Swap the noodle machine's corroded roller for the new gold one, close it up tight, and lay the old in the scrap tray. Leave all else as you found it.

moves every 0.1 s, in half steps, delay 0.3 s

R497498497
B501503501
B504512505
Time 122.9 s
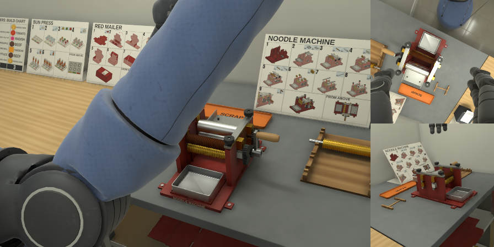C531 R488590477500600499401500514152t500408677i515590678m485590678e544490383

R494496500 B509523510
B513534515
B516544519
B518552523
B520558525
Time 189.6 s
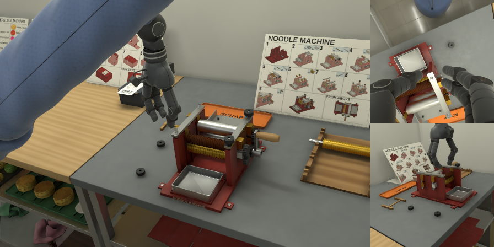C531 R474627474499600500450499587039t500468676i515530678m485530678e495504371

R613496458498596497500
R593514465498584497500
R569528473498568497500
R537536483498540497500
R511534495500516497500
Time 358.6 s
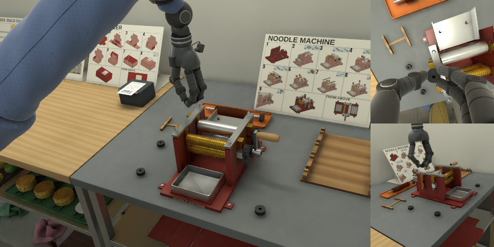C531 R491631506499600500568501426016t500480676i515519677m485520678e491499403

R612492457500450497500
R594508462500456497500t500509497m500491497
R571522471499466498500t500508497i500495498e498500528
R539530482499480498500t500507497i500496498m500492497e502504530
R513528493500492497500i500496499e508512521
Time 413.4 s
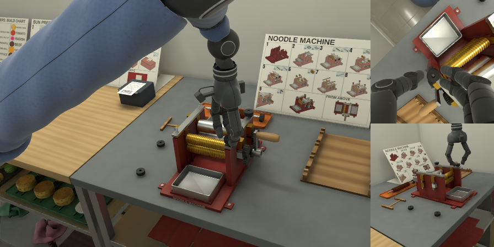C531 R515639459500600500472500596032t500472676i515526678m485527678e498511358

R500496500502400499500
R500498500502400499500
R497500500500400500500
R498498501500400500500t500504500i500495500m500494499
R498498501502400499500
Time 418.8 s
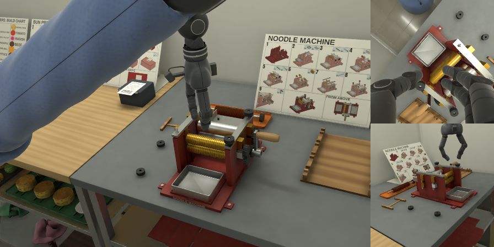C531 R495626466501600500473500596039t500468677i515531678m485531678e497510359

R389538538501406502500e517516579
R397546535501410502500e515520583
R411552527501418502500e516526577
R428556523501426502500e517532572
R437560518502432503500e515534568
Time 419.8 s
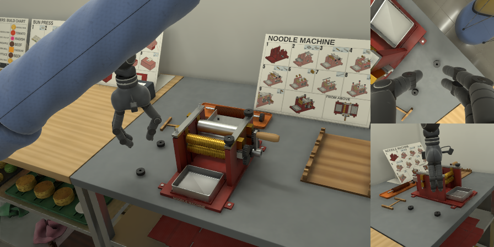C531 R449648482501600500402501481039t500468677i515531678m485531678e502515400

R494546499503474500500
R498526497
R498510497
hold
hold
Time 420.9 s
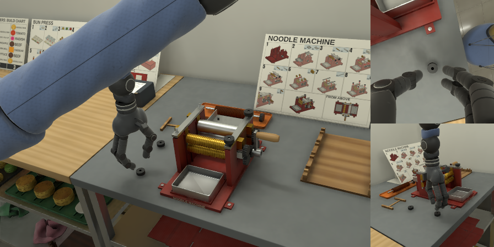C531 R444669484500600500422500438039t500469677i515530678m485530678e506527414

R499522498i500497501m500492501
R497508500t500502502i500497501m500497501
Rt500504501i500495500m500496500
R499496498t500506498i500495498m500495498
R499498498t500515494i500488496m500487496
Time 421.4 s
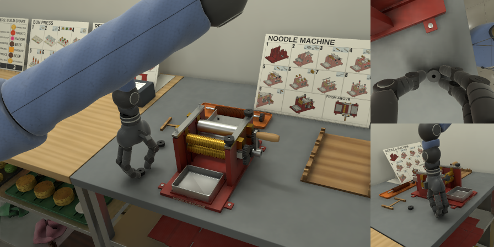C531 R445679484500600500422500438025t500476676i515524678m485523678e507534418

hold
Rt500511496i500492498m500489497
R497492500500498500500t500510496i500493498
R499474498500488500500i500494498m500491497
R499452498500474500500t500509497
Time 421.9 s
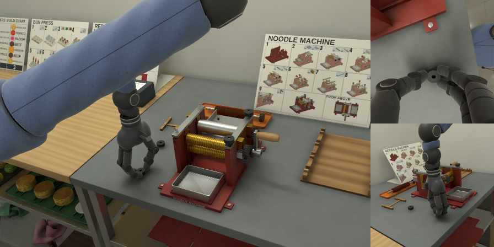C531 R445680484500600500422500438017t500480676i515519677m485520678e507534418

R502432496500446500500t500508497i500495498m500492497e490458465
R506422495500420500500t500509497i500494498m500491497e484444457
R512418496500410500500t500510496i500493498m500490496
R518420494500410500500t500511495m500489496
R524426492500412500500
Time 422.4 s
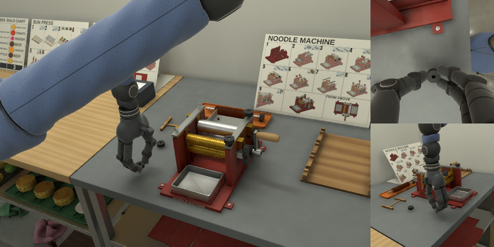C531 R446671484500600500437500422017t500480676i515519677m485520678e506528414

R529430492500412500500t500511496
R531430492500414497500t500512496i500491497m500488496
R536432492500414497500t500513495e477452450
R539436489499414498500e475454449
R543440488500416500500i500491497m500487496e475460449
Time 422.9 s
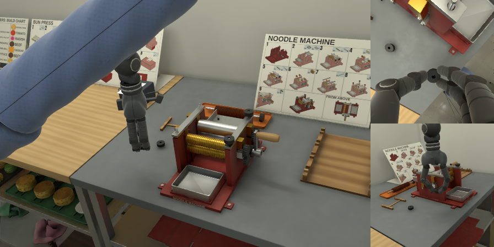C531 R451652482499600500514500401016t500480675i515519677m485519678e501514400

R548444488500418500500
R551448488499418498500
R552456487499420498500t500512496i500492497m500488496
R555462488499422498500
R552478487502426499500t500511496m500489496
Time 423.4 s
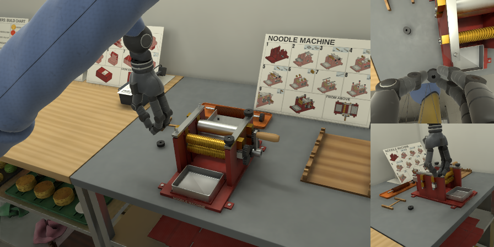C531 R463636480499600500579501439016t500480676i515518677m485519678e494502385

R547498486502432499500i500493498
R529516489499454498500t500510496i500494498m500490496
R510524497499478498500
R500518500t500510497
R496506498t500507498i500496499m500493498
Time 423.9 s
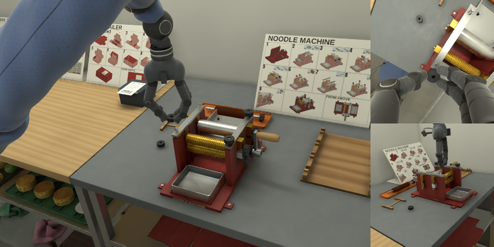C531 R477629477499600500600501504016t500480676i515518677m485519678e489495377

hold
Rt500507498i500497499
Rt500506498
Rm500493498
R499498498i500497499m500494498
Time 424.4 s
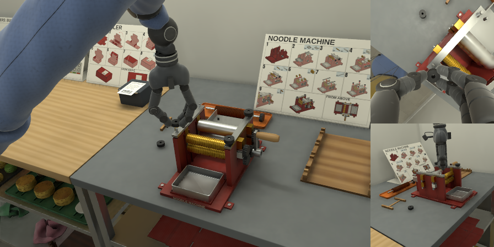C531 R478633477500600500599500514017t500479676i515519677m485519678e490496379

hold
Rt500505498i500498499
hold
hold
R495504506500486500500t500506498i500497499
R493510515500474500500t500507498m500493497
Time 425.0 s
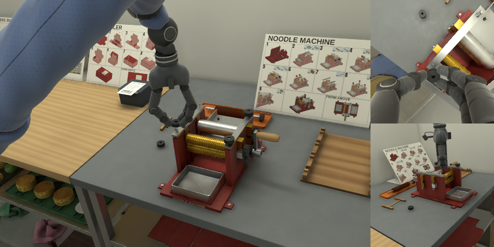C531 R478633477500600500599500514018t500479676i515519677m485519678e490496379

R495514513500476500500i500496499
R497512510502484499500t500508497i500495499m500492497
R497512502t500507498i500496499
R496510498
Rm500493498
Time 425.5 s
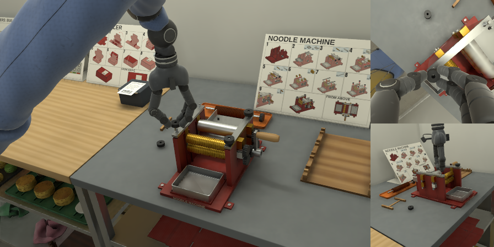C531 R478635479500600499596501527017t500479676i515519677m485519678e491497383

R497500500i500497499
hold
Rt500506498
Rt500505498m500493498
R498500497i500498499
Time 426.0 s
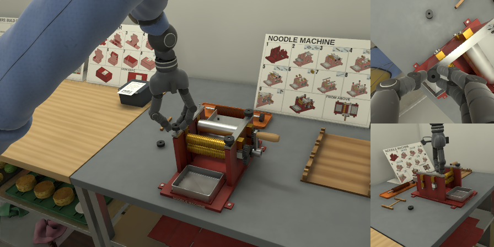C531 R478638480500600500596500530017t500479676i515519677m485519678e492498384

R498506497500506500500m500494498
R497504500500540500500
R497500500500576500500t500506498i500497499m500493498
R499498498500594500500t500508497i500495499m500491497
R499498498500598500500t500510496i500494498m500490496e518524497
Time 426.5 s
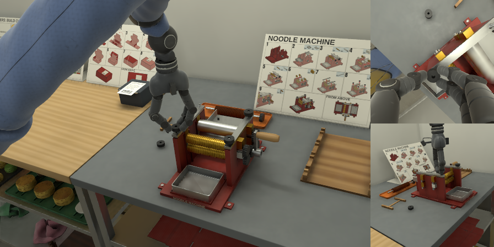C531 R478639480500600500597500525018t500479676i515519677m485519678e492499384

R499498498500600500500t500511496i500494498m500490496
R499498498500600500500
R499498498500598500500
R499498498500598500500
R499498498500598500500
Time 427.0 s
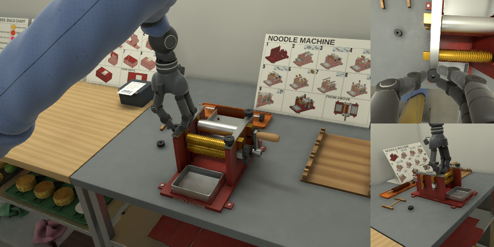C531 R478639480500600500581500442017t500479676i515518677m485519677e496504383

R500498497500598500500
R500498497500598500500
R500498497500598500500e512520496
R499498496500598500500
R499498496500600500500
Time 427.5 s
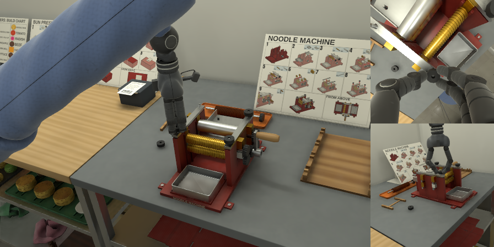C531 R478639480500600500505500400017t500479676i515518677m485519677e500511381

R499498496498600501500
R499498496498598501500
R498498497500598500500
R496498495500598500500
R496498495500598500500
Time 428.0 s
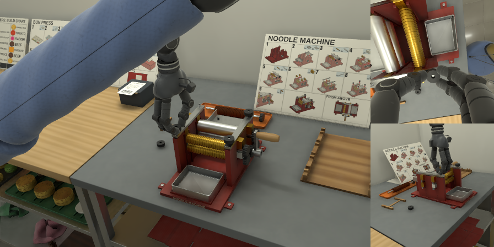C531 R479639480500600500424500435017t500479676i515518677m485519677e503516380

R496498495500598500500e509518499
R496498495498598501500
R496498495498598501500
R496498495500600500500
R495498496500600500500
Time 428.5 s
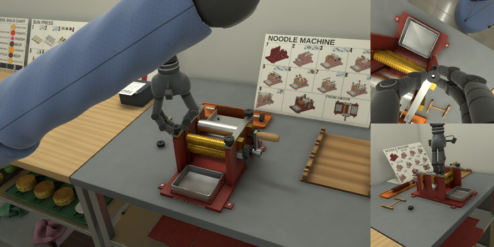C531 R479639480500600500402500519017t500479676i515518677m485519677e506521379

R495498496500598500500t500511496i500494498m500489496
R496498498498594501500e508516501
R496498498498592501500e491478504
R496498498500592500500e485470503
R494496499500594500500
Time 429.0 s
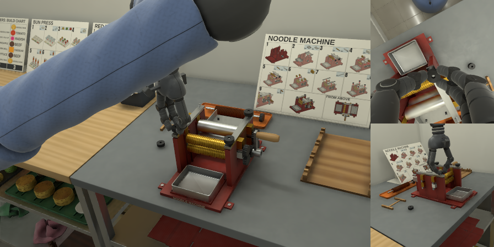C531 R479639479500600500448500585016t500479676i515518677m485519677e509526378

R496496498500598500500
R496498498501598502500
R496498498500584500500t500507498i500496499m500493498e506510498
R496496498500546500500t500501500i500499500m500499500e497490502
R496494498500508500500t500499500i500501500m500501500e485466503
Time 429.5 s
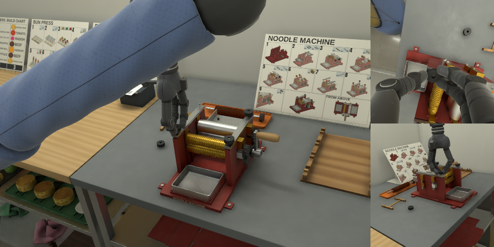C531 R478639479500600500540500592016t500479676i515518677m485519677e508525379

R498494497500476500500t500497500i500503500m500502500e480460502
R498494497500452500500t500496500i500504500m500503500
R500494497500428500500t500495500i500505500m500505500
R500492497502412499500t500496500i500505500m500506500
R500494497502404499500t500497500m500505500e489480498
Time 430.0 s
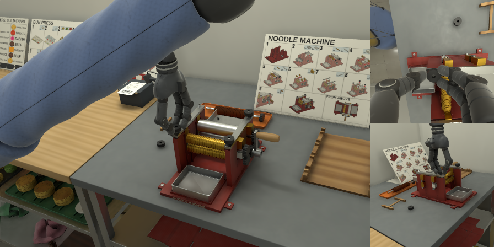C531 R478639479500600499555501583021t500477676i515521678m485521678e506520380

R498496497500404500500m500502500
R499496498500404500500
R500498500501406502500
R502498499500408500500e491482501
R500496497502408499500e500498500
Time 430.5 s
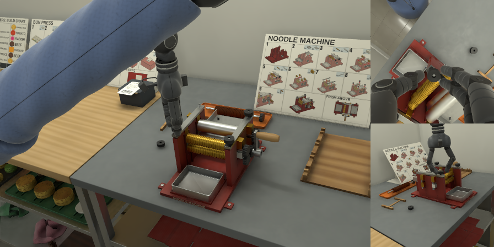C531 R478639479500600499485501599032t500472677i515526678m485527678e502514380

R499494498502406499500
R499496498500406500500
R500498500500404500500
R498498501502402499500
R497496500502400499500
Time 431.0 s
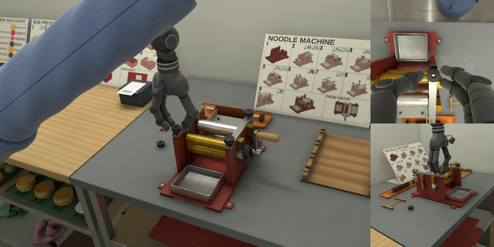C531 R479639479500600500415500553032t500472677i515527678m485527678e501511380

R497496500500400500500
R497496500500400500500
R498496501502400499500e486480508
R497496500502400499500
R497496500502400499500
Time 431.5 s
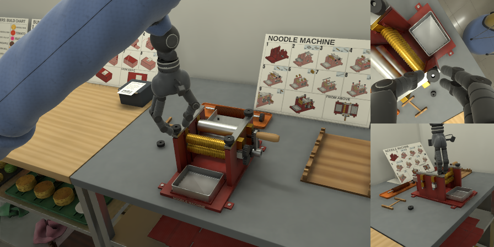C531 R479639480500600500410499457032t500472677i515527678m485527678e498507382

R497496500502400499500
R494498499500400500500
R494496499500400500500e484480512
R496496498502400499500
R495496496502400499500
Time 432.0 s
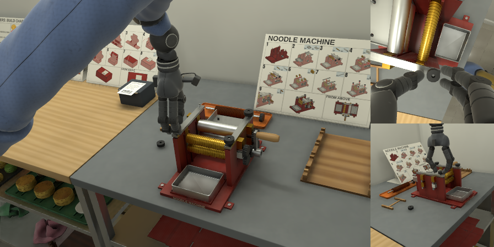C531 R479639480500600500480500402032t500472677i515527678m485527678e494501384

R495496496500400500500
R496496498500400500500e484480512
R496498498501400502500
R496498495500400500500
R496498495502400499500t500502500i500499500m500499500
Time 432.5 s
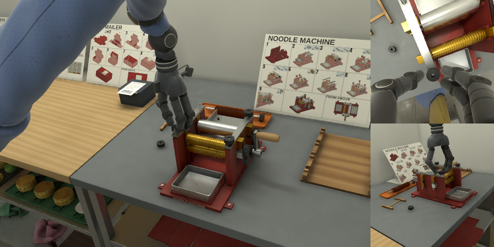C531 R478638480500600499566499425032t500472677i515527678m485527678e489495386

R498496497502400499500t500505500i500496500m500495500
R498496497500402500500e483482514
R498498497500430500500t500505500i500496500m500495500
R498500497500468500500t500504500i500496500m500495500
Ri500496500m500500501
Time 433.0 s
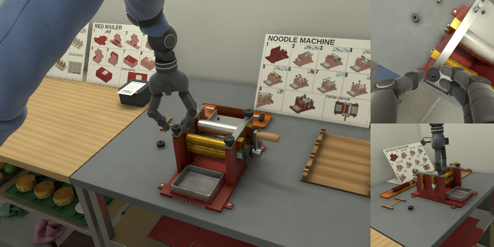C531 R478639480500600500600500508027t500475677i515525678m485525678e483489389

R499498498t500505498i500497499m500496499
Rt500510496i500494498m500492497
Rt500514495i500492497m500489496
Rt500512496i500493498m500491497
R499496498500530500500t500513496i500492498m500490497
R500496500500568500500t500514494i500491497m500489496
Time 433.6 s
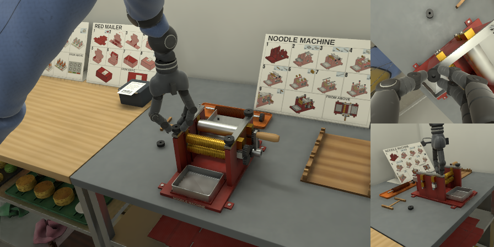C531 R478639480500600499595500530019t500479676i515521677m485521678e481487390

R500498500500592500500m500488496e524524492
R500498500500598500500i500491497
R500496500500600500500t500513495i500492498m500490497
R500496500500600500500t500512496i500493498
R500498500500598500500m500491497e521524495
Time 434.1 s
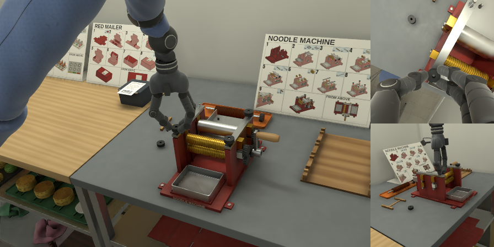C531 R478639480500600500598500481016t500480676i515519677m485520677e484489389

R500498500500598500500
R500498497500598500500t500511496i500494498m500492497
R500498497500600500500t500510496i500495498
R500498497500598500500t500509497m500493498
R500498497498598501500e518524497
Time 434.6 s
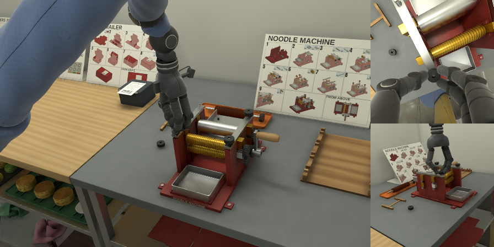C531 R478639481500600500545500411017t500480676i515519677m485520678e489495386

R499498496498598501500
R499498496499598498500
R499498496499598498500
R498498494500598500500
R498498494500598500500e516524496
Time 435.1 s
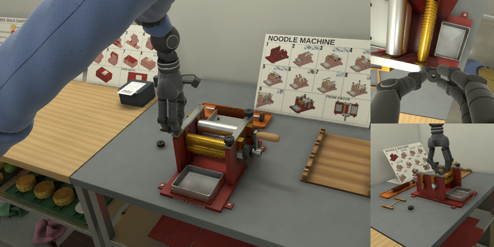C531 R479639481499600500465500406017t500480676i515519677m485520678e494502383

R498498494498598501500
R496498495498598501500
R496498495500600500500
R495498494500600500500e514522495
R496498495498598501500i500495499e513520498
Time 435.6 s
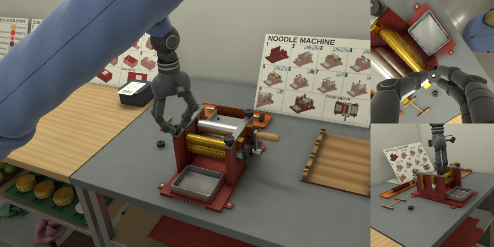C531 R479639480500600500402500478017t500480676i515519677m485520678e498507382

R495498496498598501500
R495498496500598500500
R495498496500598500500
R493498497500598500500e513522501
R493498497500598500500t500508497i500496499m500493498
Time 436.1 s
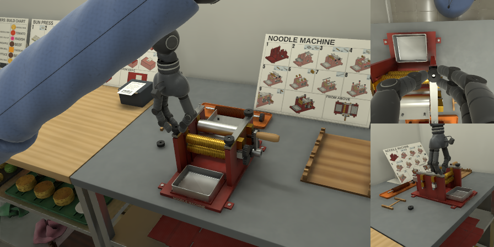C531 R479639479500600500423500564017t500480676i515519677m485520678e502513380

R494498499500598500500t500507497m500494498
R494498499498598501500
R494498499500598503500i500497499
R496498501500600500500t500508497i500496498e510520500
R496498501500586500500t500506498i500497499m500495499
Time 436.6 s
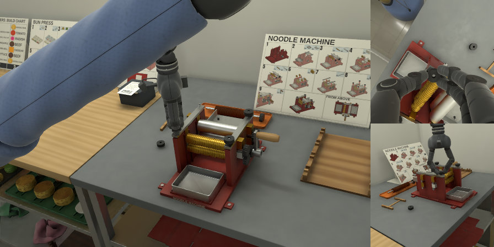C531 R478639479500600500502500600017t500480676i515519678m485520678e505518379

R496496501500550500500t500501500i500499500m500499500e498496504
R497494500500512500500t500499500i500501500m500501500e485468503
R498494497500478500500t500498500i500503500m500503500e478456504
R498494497500454500500t500497500i500504500m500504500
R499494498502430499500t500494500i500506500m500506500
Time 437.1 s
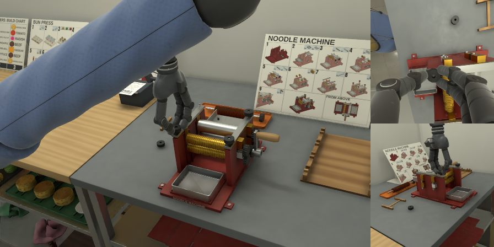C531 R478639479500600500565500576019t500479677i515520678m485521678e506522379

R500494497502414499500m500505500e489484498
R500494497500406500500m500503500
R500496497500404500500m500501500
R500496497500406500500t500499500e505506496
R500496497500408500500
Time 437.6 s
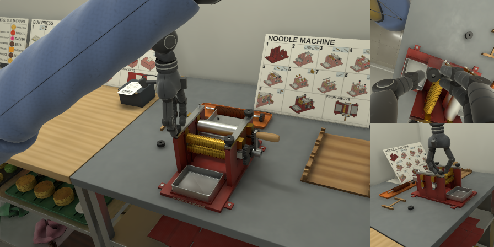C531 R478639479500600500514500599031t500473677i515526678m485527678e502513380

R500498500502408499500
R499496498502406499500
R499496498500404500500e489482505
R499496498500402500500
R498498501500400500500
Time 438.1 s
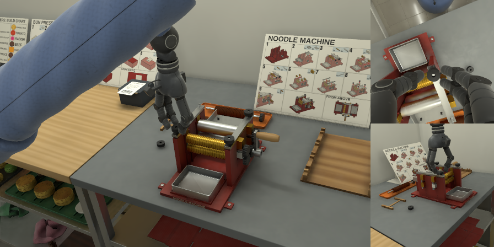C531 R479639479500600500433500574033t500472677i515527678m485528678e500511380

R500498500502400499500
R500496500502400499500e486480508
R499496498500400500500
R497496500500400500500
R496496501502400499500
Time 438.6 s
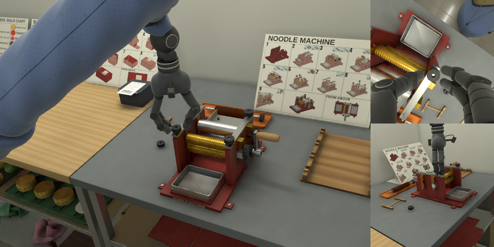C531 R479639480500600500400500492033t500472677i515527678m485528678e497506382

R496498501502400499500e485480511
R497496500502400499500
R497496500500400500500
R496496498500400500500
R494496499500400500500e485482511
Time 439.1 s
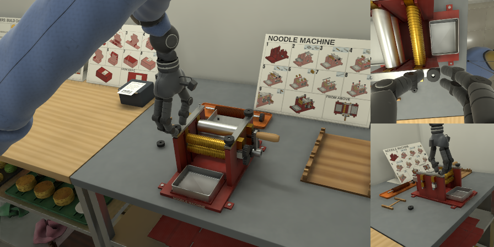C531 R479639480500600500446500416033t500472677i515527678m485528678e492499384

R496496498502400499500
R496498498503400500500e484480512
R496496498500400500500
R495496496500400500500
R495498496500400500500
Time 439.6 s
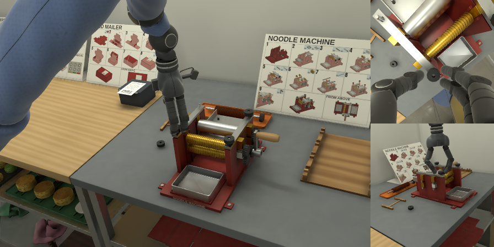C531 R478639481500600500535500406033t500472677i515527678m485528678e487493387

R496498495502400499500
R498498497503400500500t500502500i500499500m500498500
R498498497500400500500t500505500i500496500m500495500
R498498497500402500500m500495500e480482517
R498498497500430500500t500505500i500496500m500495500e491494509
